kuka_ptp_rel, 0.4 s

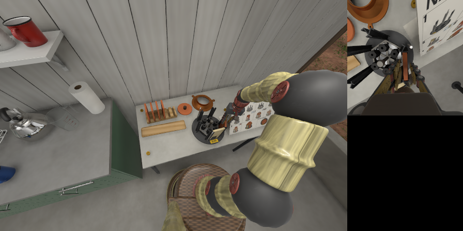R joints 22 2 36 101 0 40 -9, 483 -183 186, 1 0 -100, -23 -97 0, 29. Torso joints 186. Base. Camera 47 191 924, 54 2 -84, 3 -100 0

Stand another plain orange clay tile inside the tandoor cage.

PTP_REL {A1 -6.35, A2 -3.06, A3 -3.75, A4 -0.47, A5 -0.23, A6 7.62, A7 3.49}
